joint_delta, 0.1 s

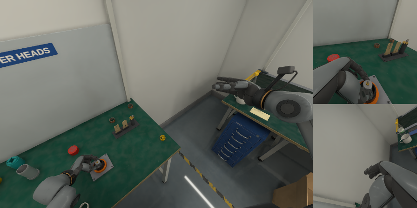R joints -21 44 37 129 -107 53 -93, 485 -317 439, 63 76 -20, 68 -65 -34, 96, tips 17 -13 122, 29 106 123, 6 107 125, -18 107 121. L joints -27 40 -19 117 17 -31 69, 428 246 50, 18 -58 -79, -91 -41 10, 8, tips 19 -30 123, 25 -63 124, 6 -45 63, -14 -43 56. Torso joints 767. Base. Head -10 45. Camera 130 -14 725, 70 -12 -70, -17 -99 0

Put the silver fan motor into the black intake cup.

R502502498498499500502500 L501498498496499499499522t500522503i502476503m500501507r500501504
